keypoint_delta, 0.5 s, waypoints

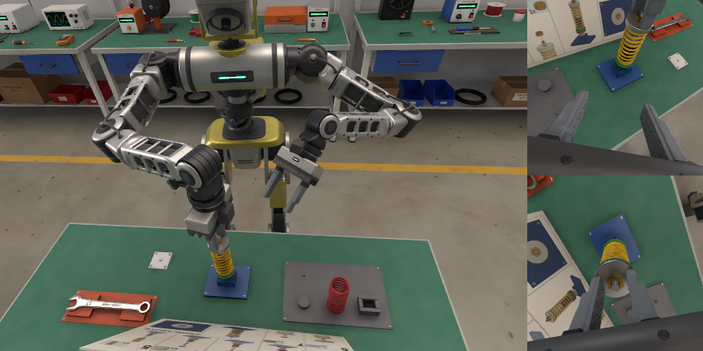R -127 548 402, -1 100 0, 32 0 95, 27. L 10 546 508, -52 69 -51, -70 0 72, 62. Base. Camera 740, -3 67 74, 100 5 0

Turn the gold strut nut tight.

R499500501539500502464500496 B500500500
